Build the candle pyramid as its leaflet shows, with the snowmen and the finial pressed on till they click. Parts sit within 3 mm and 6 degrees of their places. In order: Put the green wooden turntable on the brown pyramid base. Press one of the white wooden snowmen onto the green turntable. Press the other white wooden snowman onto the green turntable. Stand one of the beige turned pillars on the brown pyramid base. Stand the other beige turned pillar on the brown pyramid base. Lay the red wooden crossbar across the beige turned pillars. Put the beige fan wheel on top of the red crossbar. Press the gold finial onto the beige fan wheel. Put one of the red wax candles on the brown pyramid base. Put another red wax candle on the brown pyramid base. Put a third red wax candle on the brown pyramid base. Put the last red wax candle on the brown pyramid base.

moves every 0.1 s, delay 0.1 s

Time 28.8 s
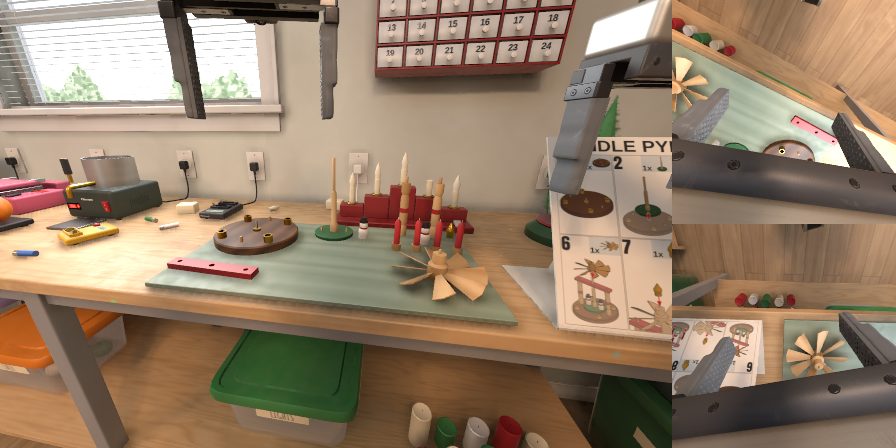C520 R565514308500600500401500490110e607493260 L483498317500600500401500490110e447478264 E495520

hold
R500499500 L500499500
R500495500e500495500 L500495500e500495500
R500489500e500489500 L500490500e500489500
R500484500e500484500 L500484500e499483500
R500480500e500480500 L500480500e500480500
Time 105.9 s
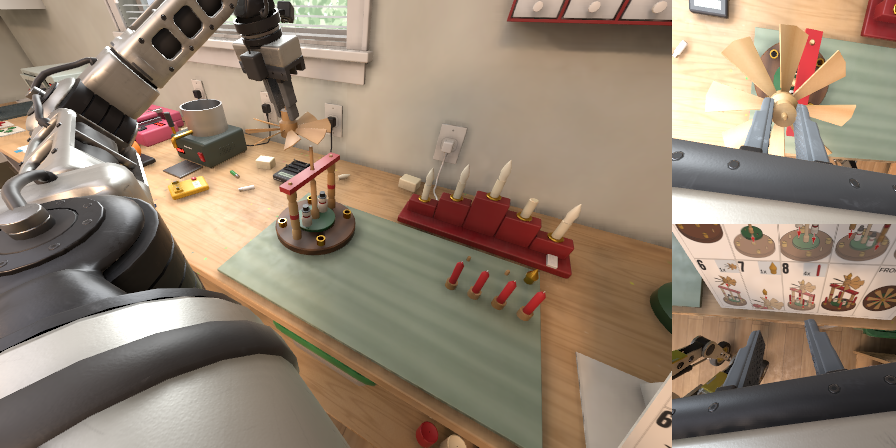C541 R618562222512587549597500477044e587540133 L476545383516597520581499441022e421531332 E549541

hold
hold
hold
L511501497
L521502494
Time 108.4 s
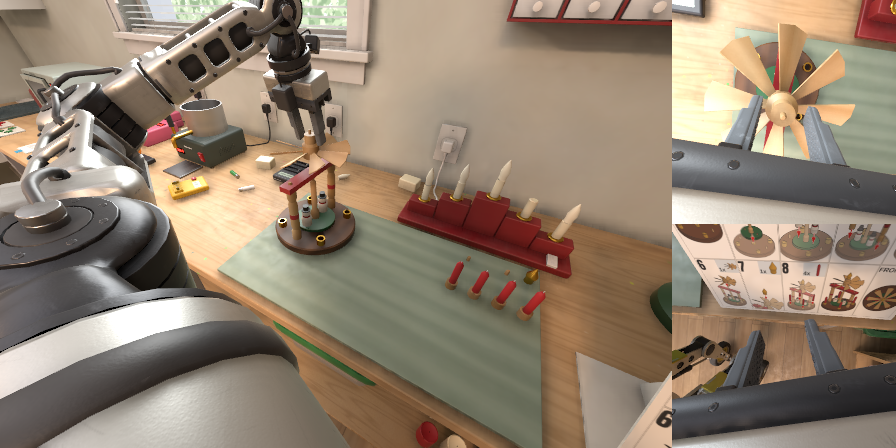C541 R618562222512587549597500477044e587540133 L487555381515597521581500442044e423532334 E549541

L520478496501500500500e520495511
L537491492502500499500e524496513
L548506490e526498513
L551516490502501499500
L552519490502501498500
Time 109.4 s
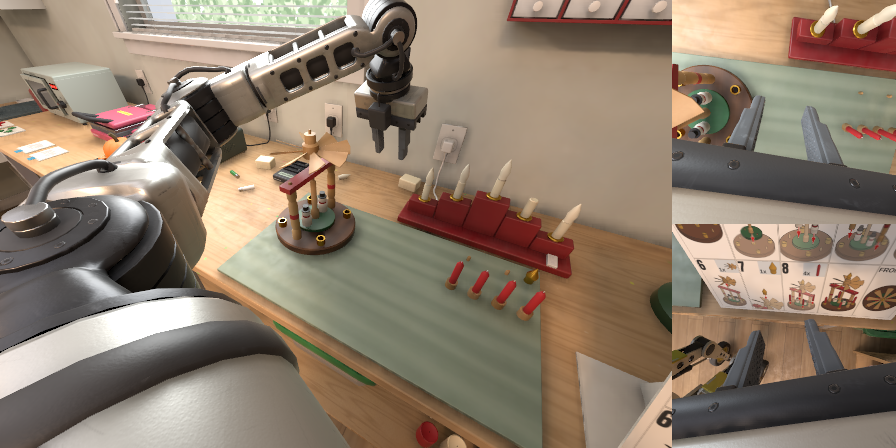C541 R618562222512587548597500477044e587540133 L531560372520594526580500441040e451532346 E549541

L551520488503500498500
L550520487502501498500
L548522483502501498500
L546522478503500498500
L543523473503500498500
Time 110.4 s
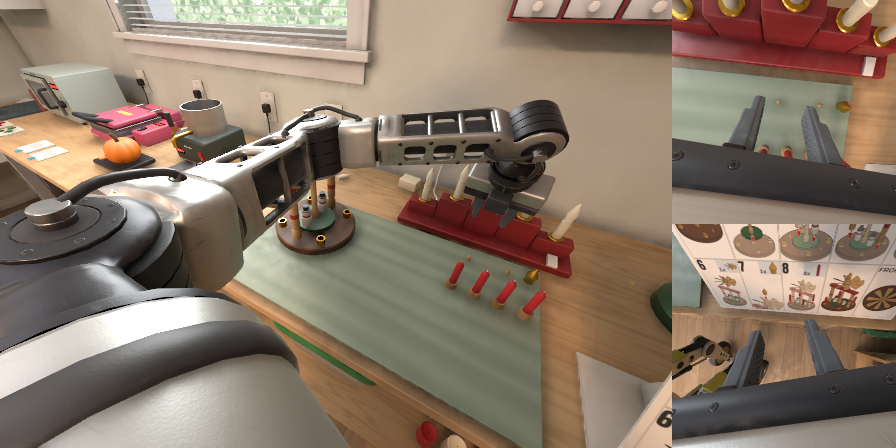C541 R618562222512587548597500477044e587540133 L579584348525591534580500440040e492542342 E549541

L538524467503501498500
L537523468
L532520472502500498500
L525515478
L513508488
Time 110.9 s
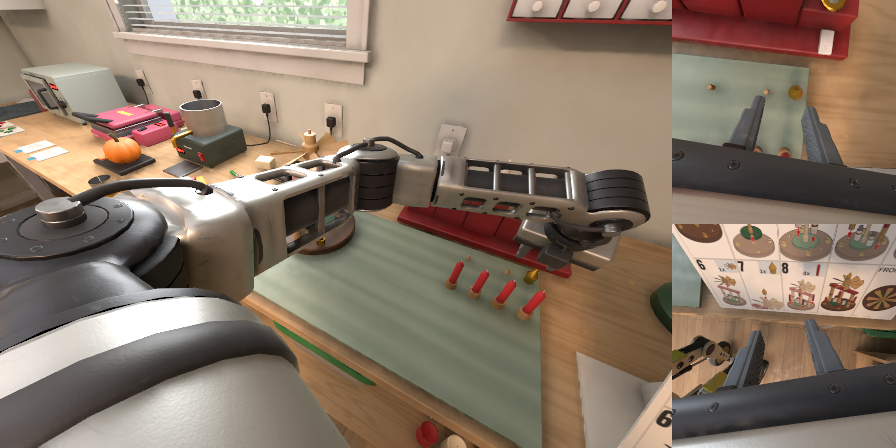C541 R618562223512587548597500477044e587540133 L597596332528589537580500439040e511548330 E549541

L504502496
L500500500
hold
L501502501
L503510504
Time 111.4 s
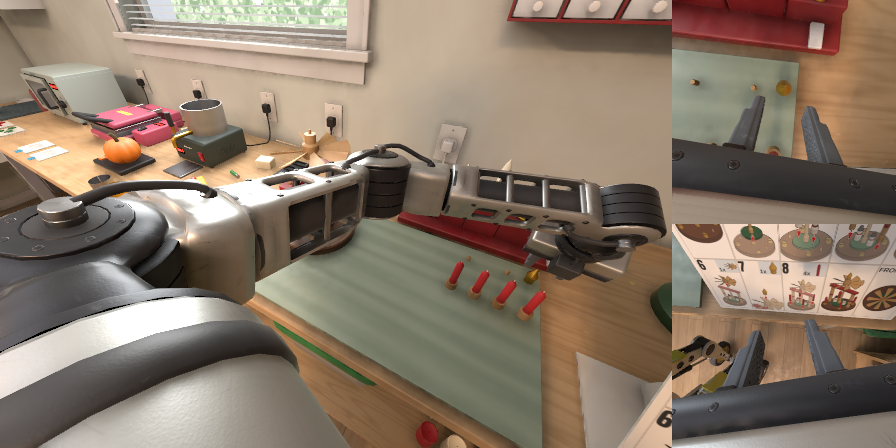C541 R618562222512587549597500477044e587540133 L599597330528588537580500439040e514549327 E549541

L506520508
L508527512
L509529512
L508525510
L506518508
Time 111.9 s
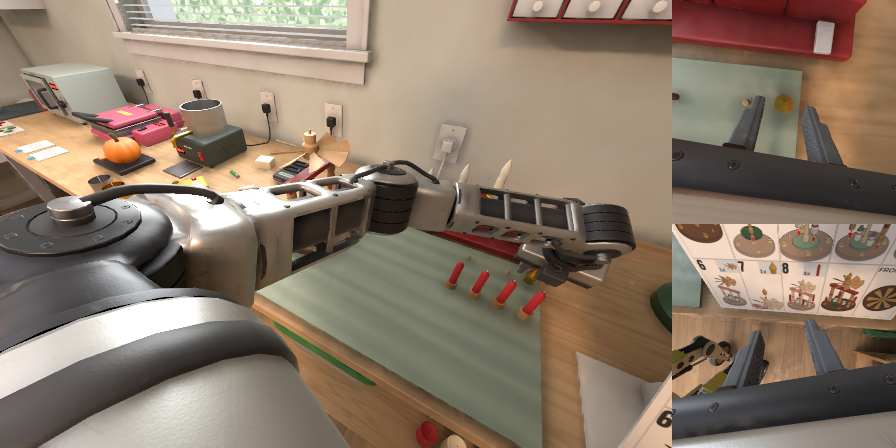C541 R618562222512587548597500477044e587540133 L603609335528589537580500439040e516553324 E549541

L503509504
L501503501
hold
L500500500500500500460
hold
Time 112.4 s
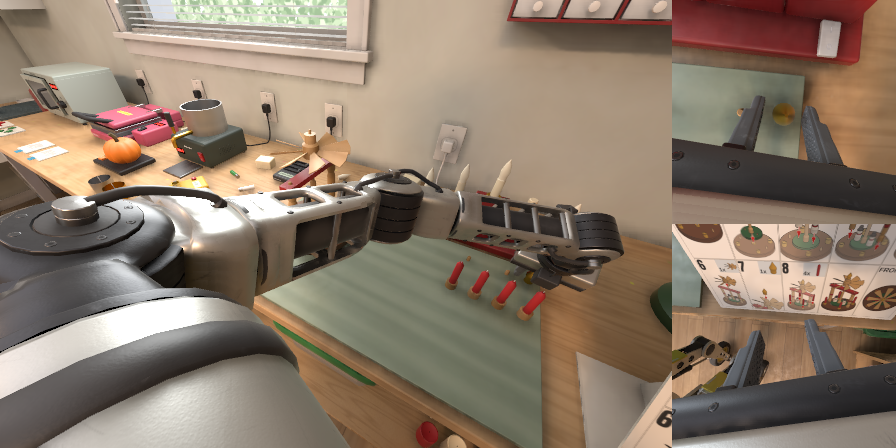C541 R618562222512587549597500477044e587540133 L604613337528588537579500439040e517555322 E549541

hold
hold
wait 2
L500486500
L496473502
L482468508
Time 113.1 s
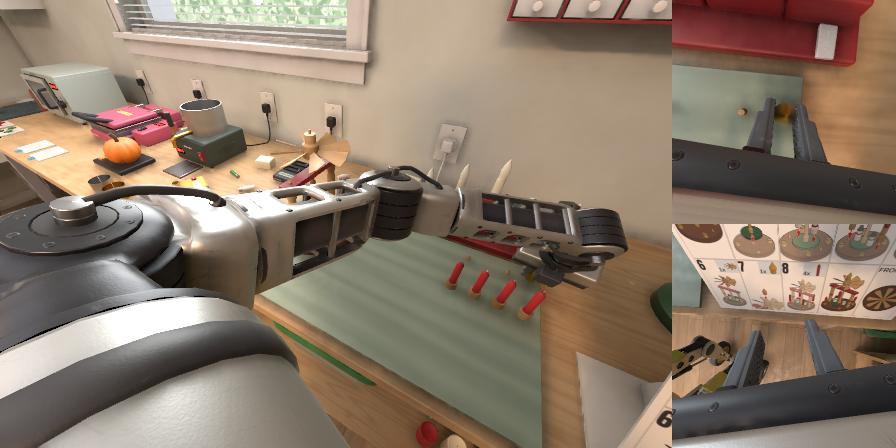C541 R618562222512587549597500477044e587540133 L604609337528588537579500439019e517554322 E549541

L466472515500500500500
L458474519
L457475519
L457476519e460487525
L456476519e458486522
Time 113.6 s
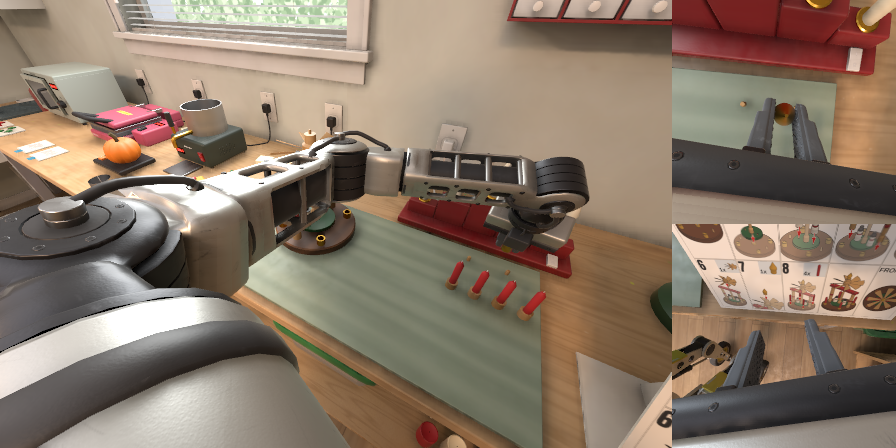C541 R618562222512587549597500477044e587540133 L586594345529588537579500439019e501548336 E549541

L456476519
L456475519
L457475519
L457475519
L456475519
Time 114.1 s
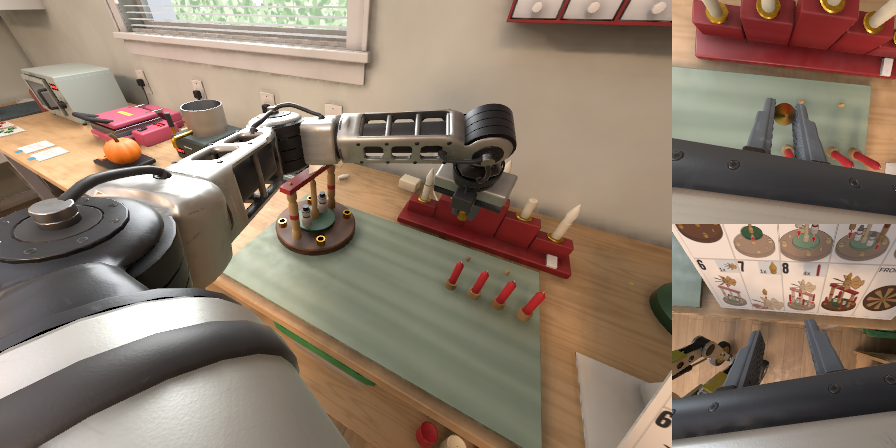C541 R618562222512587549597500477044e587540133 L563581355529588537579500439019e478542346 E549541

L456475519
L457476519
L457476519
L457475519
L457475519
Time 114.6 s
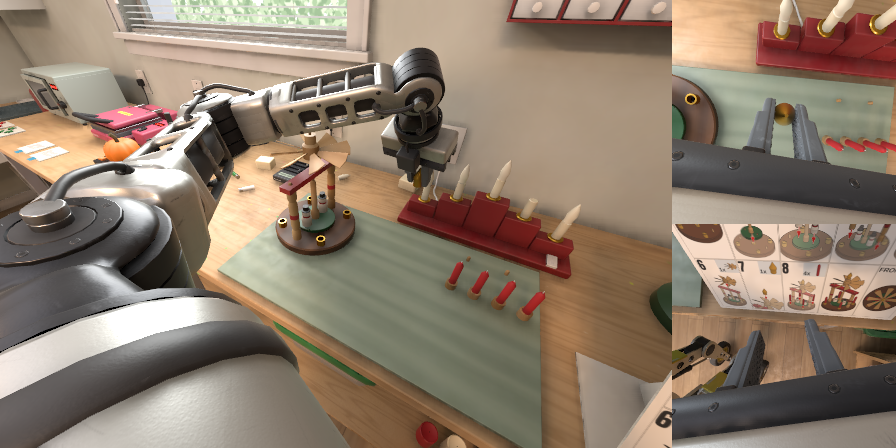C541 R618562222512587549597500477044e587540133 L539568365529588537579500439019e456537346 E549541

L457476519
L457476519
L457475519
L457475519
L457475519
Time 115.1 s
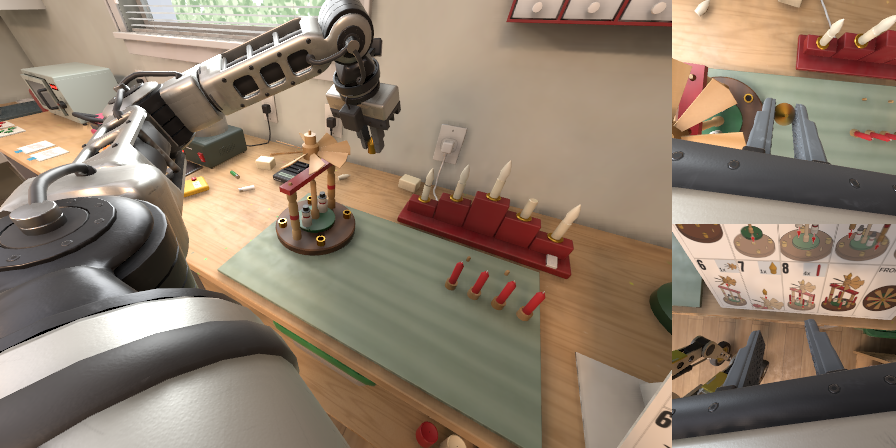C541 R618562222512587549597500477044e587540133 L517555374529588537579500439019e436533341 E549541

L457476519
L458476518
L460478517
L469489514
L480501509
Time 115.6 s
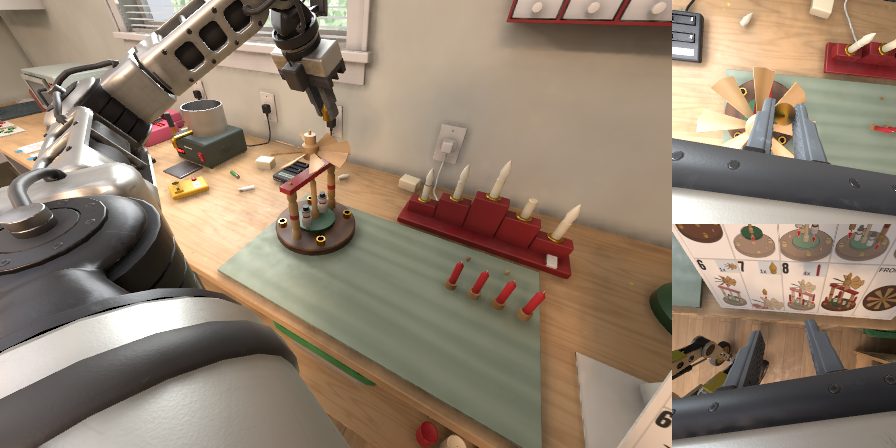C541 R618562222512587549597500477044e587540133 L495543384529588537579500439019e424531335 E549541

L491505505
hold
hold
hold
L493503491
L487505484
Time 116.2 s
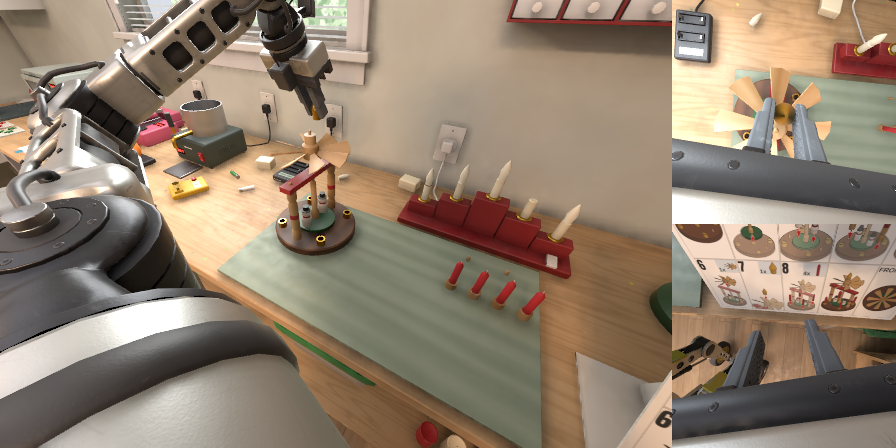C541 R618562222512587549597500477044e587540133 L491544385529588537579500439019e421531333 E549541

L489507487
L496508495
L500510500
L501510500
L500512500
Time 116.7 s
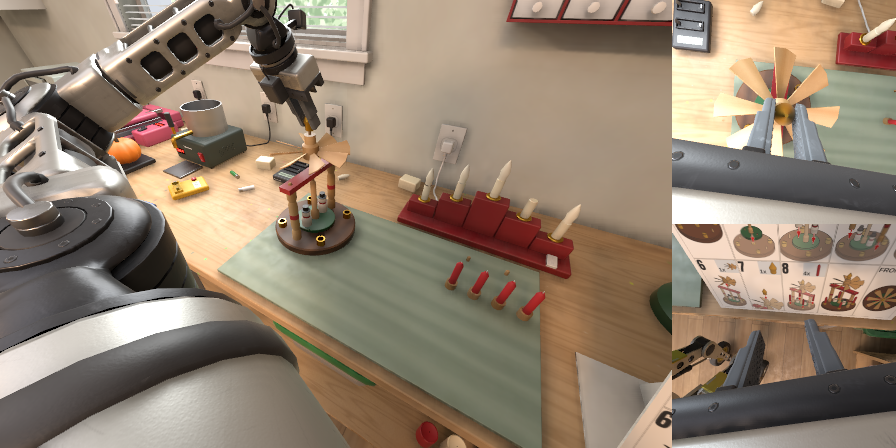C541 R618562222512587548597500477044e587540133 L487548381528588537579500439019e416531328 E549541

L500514500
L499511500
hold
L500506501
L500502501
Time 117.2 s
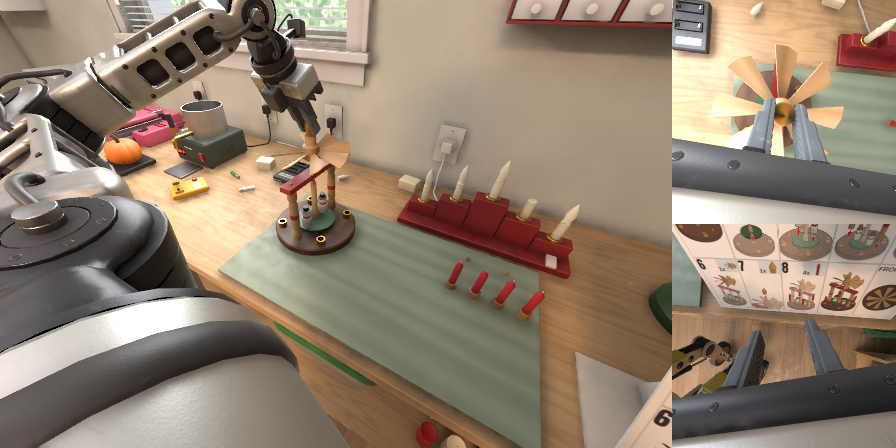C541 R618562223512587549597500477044e587540133 L487550381529587539579500439019e414531327 E549541

L501498501
L501495500
hold
L500497500
hold
